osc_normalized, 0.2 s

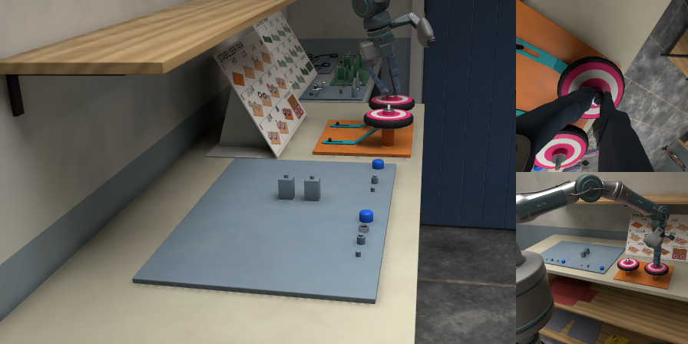R 242 -679 118, -26 5 -96, -96 13 26, 15. Base. Camera 818 1022 536, -10 -93 -34, -99 13 -5

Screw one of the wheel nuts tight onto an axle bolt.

[0.004, 0.018, 0.000, -0.005, 0.011, -0.653, 1.00, 0.000, 0.000, 0.000]
